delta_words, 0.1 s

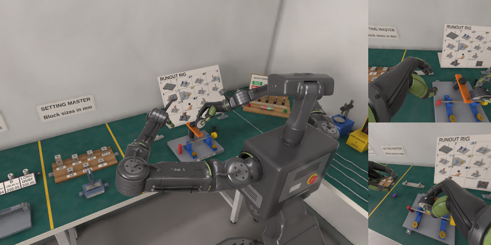R 98 698 1029, -57 75 -33, -48 3 88, 15, tips 15 31 125, 24 60 126, 6 61 125, -10 43 56, -22 42 51. L -59 678 980, 46 76 45, 69 1 -72, 43, tips 15 -18 124, 24 -75 125, 6 -76 125, -10 -40 66, -21 -39 59. Base. Camera 882, 1 57 82, 100 -2 0

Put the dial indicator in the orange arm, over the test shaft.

R down 5 away 1 tipaway 0 close 15t503522493i498488496m500491496r500499500l500500500 L right 0 tipaway 0 open 1t501500500i500499500m499500500r500500500l500500500 B500500500
